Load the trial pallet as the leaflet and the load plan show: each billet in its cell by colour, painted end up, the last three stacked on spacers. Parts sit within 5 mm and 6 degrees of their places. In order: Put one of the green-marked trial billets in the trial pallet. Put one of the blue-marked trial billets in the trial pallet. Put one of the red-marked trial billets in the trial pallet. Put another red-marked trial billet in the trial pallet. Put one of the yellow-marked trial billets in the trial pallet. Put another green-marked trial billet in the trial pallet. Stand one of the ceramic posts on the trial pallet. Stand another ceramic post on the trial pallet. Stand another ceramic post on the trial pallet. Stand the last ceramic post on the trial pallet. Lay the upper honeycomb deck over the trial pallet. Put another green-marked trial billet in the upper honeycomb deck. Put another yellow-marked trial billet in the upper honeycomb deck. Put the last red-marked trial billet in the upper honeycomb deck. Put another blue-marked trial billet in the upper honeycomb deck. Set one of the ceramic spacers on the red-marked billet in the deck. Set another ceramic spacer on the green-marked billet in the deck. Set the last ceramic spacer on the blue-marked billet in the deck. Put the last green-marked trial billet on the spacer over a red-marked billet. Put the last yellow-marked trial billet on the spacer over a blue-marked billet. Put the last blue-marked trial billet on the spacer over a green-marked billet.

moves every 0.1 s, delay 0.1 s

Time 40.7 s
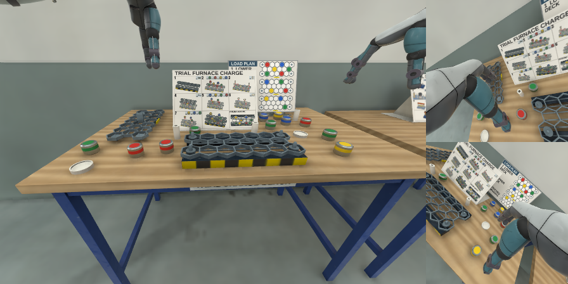C528 R619512366499600499465500594119t521486652i530630654m506630655e668537273 L459500375500600500535500406119t521514652i530370654m506370654e393494276 E479528

hold
R500499500 L500499500
R500496499e500496499 L500495500e501502503
R500491499 L500491499e503504506
R500486499e501486497 L500487499e504500505
R501485499e501482496 L500485498e504496504
R501480499e502478494 L501479499e505489502
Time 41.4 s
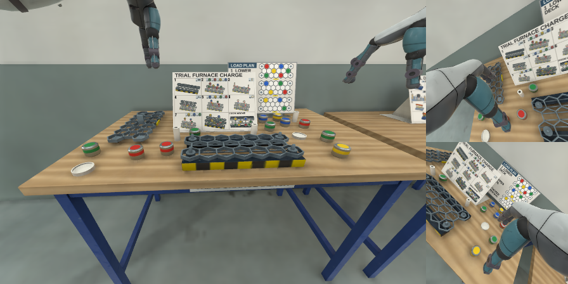C528 R619511367499600499465500594119t521486652i530630654m506630655e668535273 L458499375500600500535500406119t521514652i530370654m506370654e394497279 E479528

R500477499e502473493 L501477499e506486501
R500475499e502470493 L501475499e506484501
R500472500501500500500e502467492 L500472500e507482501
R499471501e502463492 L500470500e508481501
R499471502e502462492 L500470500e508481501
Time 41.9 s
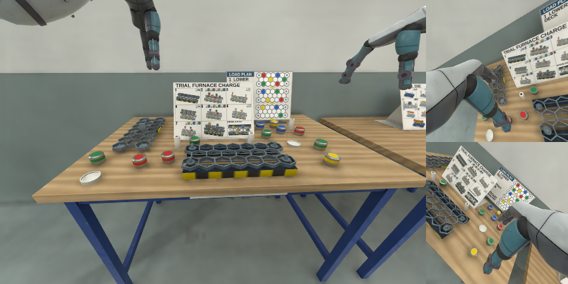C528 R618513370499600500465500594119t521486652i530630654m506630655e668532273 L457500379500600500535500406119t521514652i530370654m506370654e396503284 E479528

R500473500e502467493 L500474500501500501500e506481500
R501475500e502470494 L500475500e505481499
R500476500e502471494 L500477501e505481499
R499476501e501470494 L500476501e505480499
R500478500e501474495 L500479500e504482499
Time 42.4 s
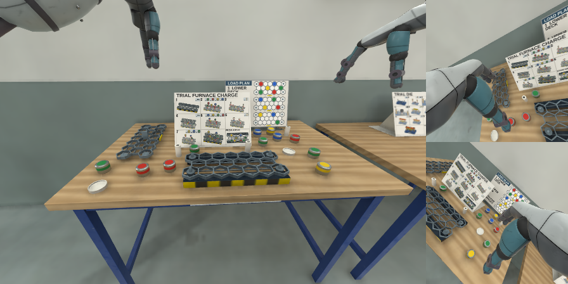C528 R616512374500600500465500594119t521486652i530630654m506630655e667529274 L456500383500600501535501406119t521514652i530370654m506370654e397506287 E479528

R500479500e501475495 L500479500e504483499
R500480500e501476495 L500480500e504484500
R500479500e501475495 L500479500e504483500
R500477500e501472495 L500477500e505481500
R500477500e501472495 L500477500e505481500
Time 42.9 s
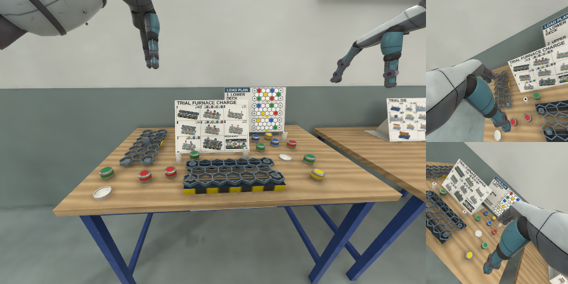C528 R615513377499600500465500594119t521486652i530630654m506630655e667526273 L455500385500600501535501406119t521514652i530370654m506370654e399508289 E479528

R500476500e501471495 L500476500e505481500
R500477500e501473495 L500476500e504480499
R500478500e501473495 L500478500e504481499
R500479500e501475496 L500480500e504482499
R500476500e501472495 L500477500e505480499
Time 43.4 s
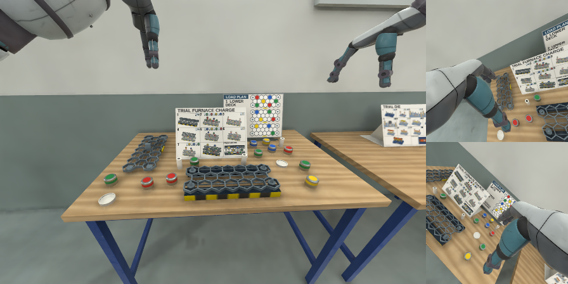C528 R614513379500600500465500594119t521486652i530630654m506630655e666523274 L454500388500600501535501406119t521514652i530370654m506370654e400510291 E479528

R500476500e501472495 L500476500e505480499
R500475499e501471494 L501475499e505479499
R500476499e501471494 L501475499e505479499
R500476500e501470494 L500475500e505478498
R500476500e501470493 L499476500e504478497
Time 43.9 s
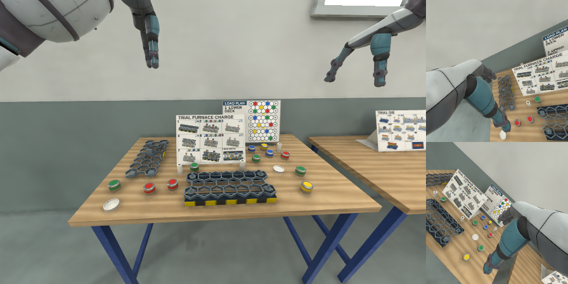C528 R613513382499600500465500594119t521486652i530630654m506630655e665522274 L453500391500600501535501406119t521514652i530370654m506370654e401513294 E479528

R500478500e501472493 L500478500e504480497
R500478499501500501500e501472493 L500478499e505481498
R500478500e501472493 L501477499e505481497
R501479499e501473493 L501479499e504481496
R501481499e501473494 L501481499e505482496
